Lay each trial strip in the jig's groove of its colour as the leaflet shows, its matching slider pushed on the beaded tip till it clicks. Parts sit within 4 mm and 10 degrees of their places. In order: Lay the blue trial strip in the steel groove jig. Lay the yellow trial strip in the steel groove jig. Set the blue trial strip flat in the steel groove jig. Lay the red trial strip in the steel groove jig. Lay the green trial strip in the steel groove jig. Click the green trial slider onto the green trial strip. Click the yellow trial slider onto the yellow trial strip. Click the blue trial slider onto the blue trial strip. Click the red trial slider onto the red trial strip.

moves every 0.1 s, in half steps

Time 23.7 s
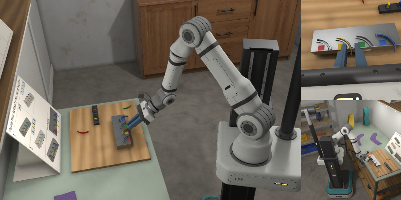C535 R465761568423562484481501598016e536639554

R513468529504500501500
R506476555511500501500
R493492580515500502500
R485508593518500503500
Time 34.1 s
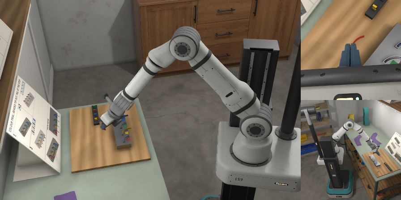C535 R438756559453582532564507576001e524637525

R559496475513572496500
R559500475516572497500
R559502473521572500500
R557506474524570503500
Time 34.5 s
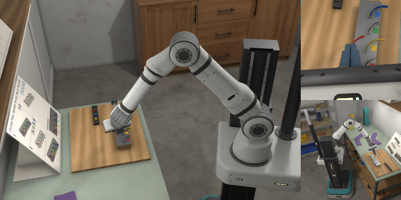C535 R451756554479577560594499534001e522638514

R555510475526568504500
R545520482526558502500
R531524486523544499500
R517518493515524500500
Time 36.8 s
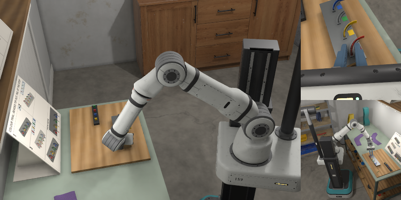C535 R461763549509563577599499489016e510650506

R500474492
R499470523500508500500
R497476566500516500500
R496486602499522498500
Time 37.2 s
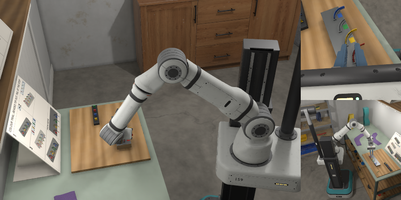C535 R461757555514563577599499483016e512648509

R497494620499524496500
R496500629497526499500
R498502630498526501500
R498504628498524501500
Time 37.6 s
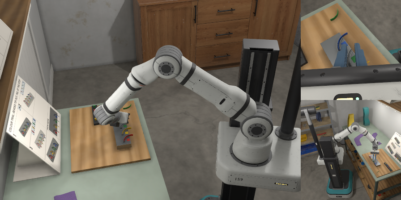C535 R461757582529564571594497465016e509654526

R497508626499522503500
R497512626499522504500
R498514622499520504500
R498518601499516503500
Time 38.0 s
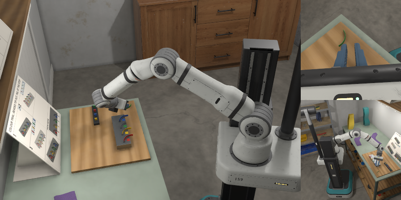C535 R460760608539566564586498450016e507666542

R498518574499510503500
R499512538
R500504513
R498500501503500501500
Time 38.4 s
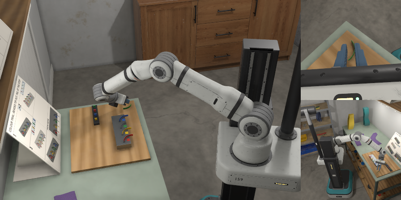C535 R460762619541567562584499446016e507672548

hold
R499500498500500500500
hold
R503500501
R513510509
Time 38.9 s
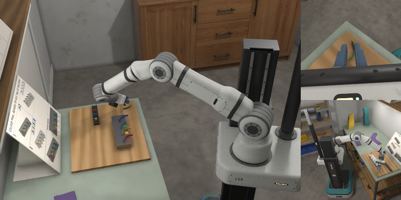C535 R460762619541567562584499446016e507672548

R523520514
R523528514498500501500
R516528510
R508524504
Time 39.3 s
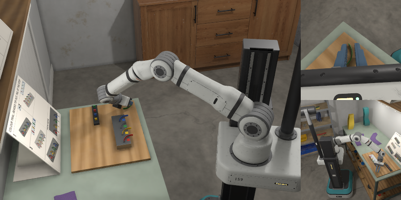C535 R464768621541567562584499445016e507673551

R503518501
hold
R500502500
R500500500500500500484
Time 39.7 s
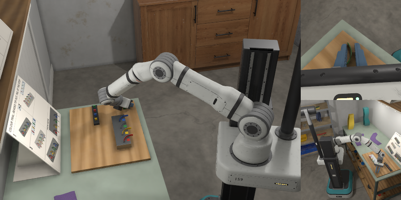C535 R465770622541567562584499446016e507674551

hold
hold
hold
hold
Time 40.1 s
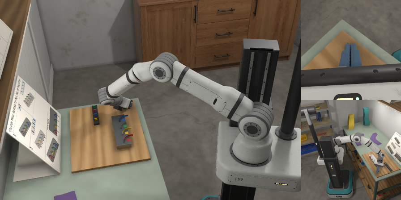C535 R465770622541567562584499445001e507674551

hold
R499488498
R499476498500496500500
R498470492497480497500
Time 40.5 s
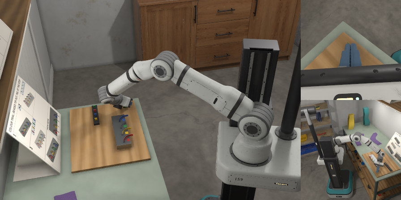C535 R465767621539567563585499448001e508672551

R498470486492462494500
R497472476487446493500
R495476470485436492500
R494482466485432492500
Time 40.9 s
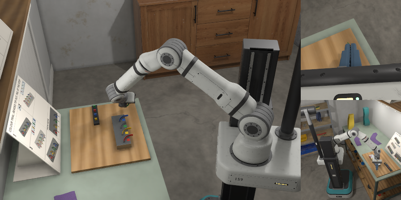C535 R464762616515572568599491487001e514657546

R494486466485432492500
R496486466486432494500
R495488464486432496500
R495490462486432496500
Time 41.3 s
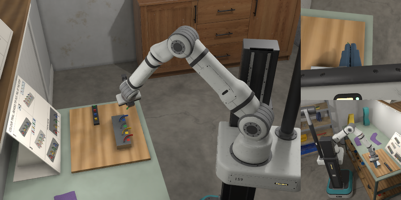C535 R462759608485579560592488538001e524644544

R494492460486432496500
R495492462487432500500
R495492462488430502500
R495494462488430502500
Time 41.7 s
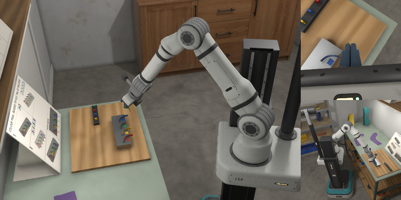C535 R461757600460583538560493579001e533636545

R494494460489430504500
R492496461491432505500
R493496463492432507500
R493498463492430509500
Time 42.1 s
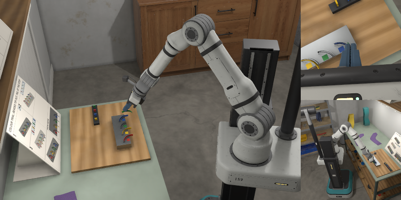C535 R460756591444583507514500599001e538635549

R493498463491430511500
R491500463491432513500
R491502465493432513500
R491502465493432513500
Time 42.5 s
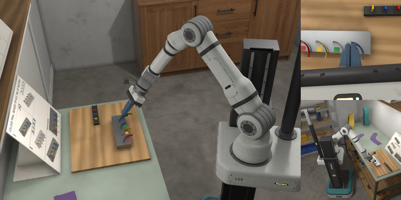C535 R458756583442577473463504593001e538639556

R493504464491432513500
R493508464492432515500
R494512468492434515500
R494516475493444511500
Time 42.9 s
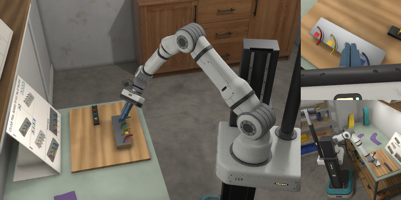C535 R457758576455569443423502564001e532649563

R497518482494458508500
R497512490497478505500
R499504498499492503500
R500500500
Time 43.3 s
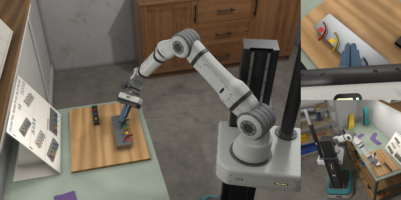C535 R456760574462567436414501552001e528656566

hold
hold
R500506500500502500500
R500512500
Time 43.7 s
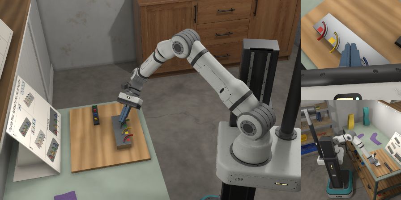C535 R456761574462567436415501552001e528657566

R500514500
R500510500
hold
R500502500500500500515
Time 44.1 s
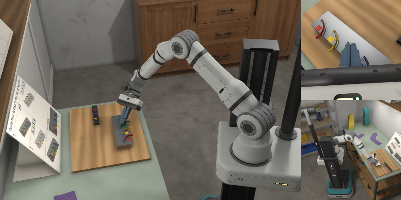C535 R456763574461567436415501552001e528658566

hold
hold
hold
hold
hold
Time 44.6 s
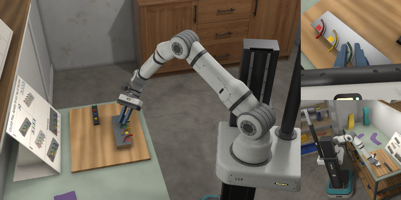C535 R456763574461566436415501552016e528658566

R504486505
R505474515500504500500
R490470536500516500500
R468476560498528501500
